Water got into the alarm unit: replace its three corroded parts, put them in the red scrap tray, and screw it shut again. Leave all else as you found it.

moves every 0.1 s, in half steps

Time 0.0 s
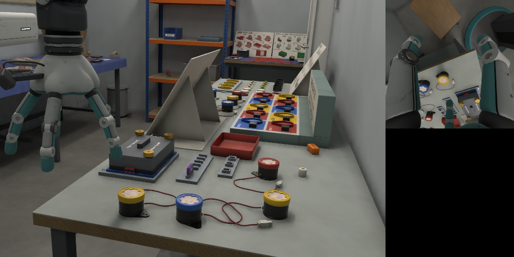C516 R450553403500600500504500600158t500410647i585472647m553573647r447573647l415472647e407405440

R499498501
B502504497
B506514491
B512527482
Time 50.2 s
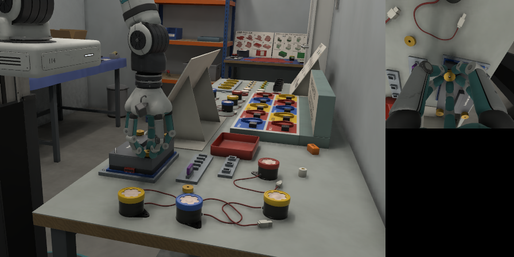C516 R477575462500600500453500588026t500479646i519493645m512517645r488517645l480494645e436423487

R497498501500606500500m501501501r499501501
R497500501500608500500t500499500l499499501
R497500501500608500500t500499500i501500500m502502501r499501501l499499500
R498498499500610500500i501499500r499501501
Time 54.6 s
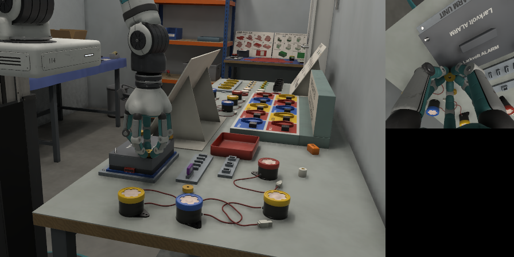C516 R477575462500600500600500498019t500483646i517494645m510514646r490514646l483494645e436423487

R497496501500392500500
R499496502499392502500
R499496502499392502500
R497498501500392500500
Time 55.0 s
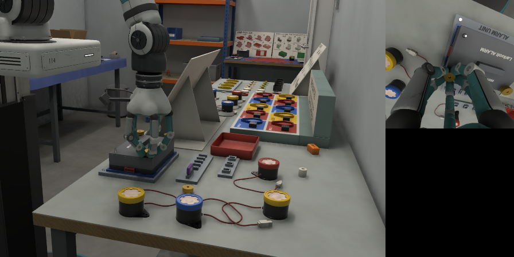C516 R477575462500600499572501570019t500482646i517494645m510514645r490514646l483494645e436422487

R498498499500392500500
R498498499500392500500
R497496501500392500500
R497496501500392500500
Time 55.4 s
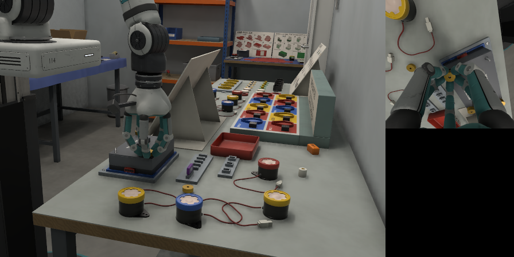C516 R477575462500600500501500600019t500483646i517494645m510514646r490514646l483494645e436423487

R497496501500392500500i488505494m494488493l511504494
R497496501500396500500t500508496i491504495m495490495r506491494l509503495
R497496501500428500500t500503498i496501498m498496498r502496498l503501498
R497498501500468500500t500499500i500499500m500501500r500501500l499500500
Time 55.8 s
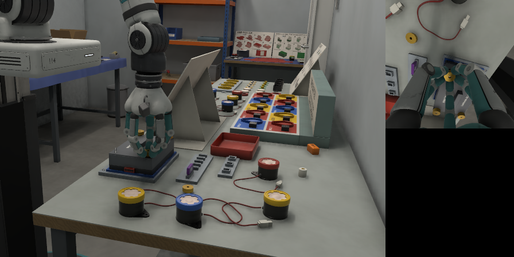C516 R477575462500600500437500577020t500482646i517494646m511515646r489514646l482494645e436422487

R500498500500490500500r500501500
Ri501500500m501501500r500501500
Rt500499500r500501500l499500500
R497498501t500498499i502499499m502501499r499502499l498500499
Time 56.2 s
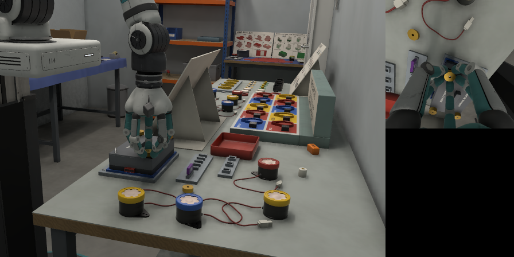C516 R477575462500600500433500574024t500480646i519494646m512517646r489516646l481494645e436422487

R497498501500506500500l498500500
R497498501500542500500t500499500m501501500r499501500l499500500
R498498499500582500500t500498501i501500501r499501501
R498498499500604500500i501500501m501501501r499501501l499499501
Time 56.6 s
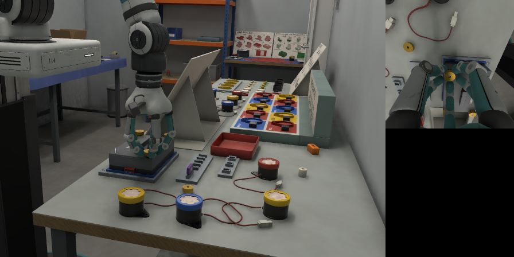C516 R477575462500600500467500595028t500478646i521493646m513518646r487518646l480494645e436422487

R498500499500608500500i501500501m501501501
R497500501498610499500t500499500i501500500r499501500l498499501
R497498501498610499500
R499498502501610498500i501500500m500501500
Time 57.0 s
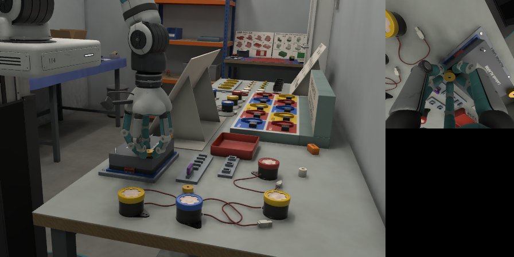C516 R477575462500600499546501589030t500477646i522493646m514518647r487519646l478493646e436422487

R498498499501610498500
R498500499500608500500
R498498499500608500500
R499498502500610500500
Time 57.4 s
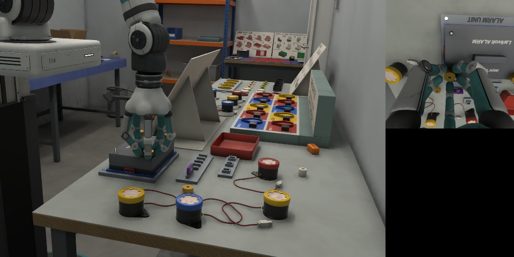C516 R477575462500600499596500529031t500477646i522493646m514519646r486519646l478493646e436422487

R497498501501610498500
R498500499501608498500
R498500499500610500500
R498498499500610500500
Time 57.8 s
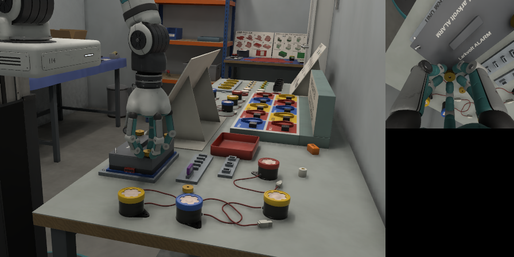C516 R477575462500600500587500451031t500477646i522493646m514519646r486519646l478493646e436423487

R497498501500608500500
R497498501500608500500
R497500501501610498500
R498500499499610497500
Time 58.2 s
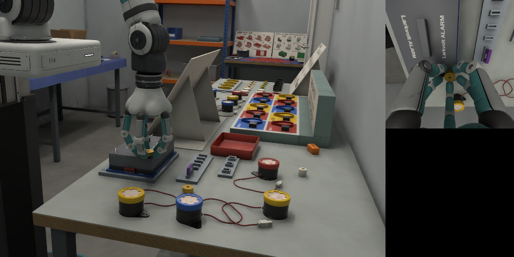C516 R477575462500600500525500403031t500477646i522493646m514519646r486519646l478493646e436423487

R498498499498610499500
R499498502500610500500
R499498502501608498500
R498500499501608498500
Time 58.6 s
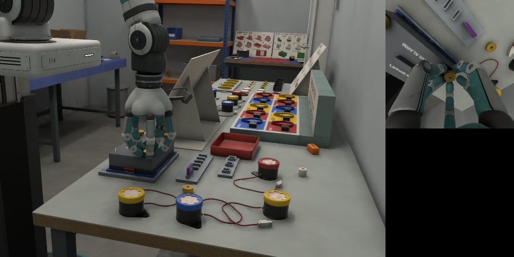C516 R477575462500600500448500414031t500477646i522493646m514519646r486519646l478493646e436423487

R498498499500610500500
R498498499500610500500
R497498501500610500500t500504500i497501500m498497500r502497500l503501500
R497500501500608500500i496501500m497496500l504502500
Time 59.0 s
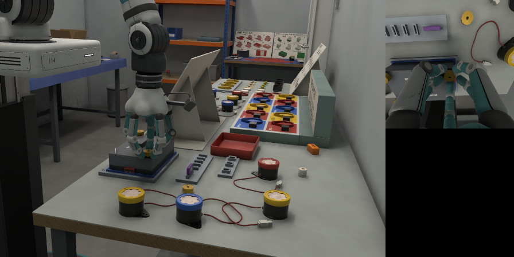C516 R477575462500600500402500479027t500479646i521493646m513518647r487518646l479493646e436423487

R497500501498578499500t500504500r503496500
Rt500504500i496501500m498496500r503496500l504502500
R497498501500478500500t500503499i496502498m498496498r502497498l504501498
R498498499500428500500t500506496i491503495m494492494r505493495l509502495
